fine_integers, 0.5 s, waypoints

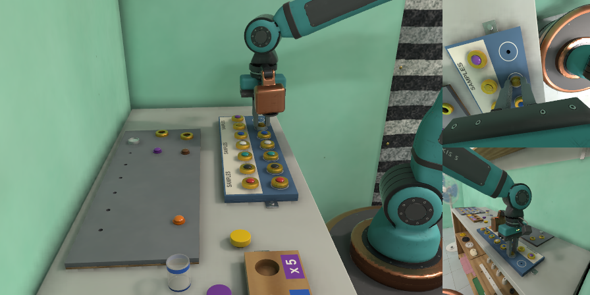R 451 -38 36, 0 0 -100, -98 -18 0, 19. Camera 401 948 414, 14 -90 -42, -99 -15 -2
45121,-3821,3618,24152,-20060,2,1908

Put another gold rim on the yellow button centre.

45647,-3650,5647,24156,-20060,10,2632
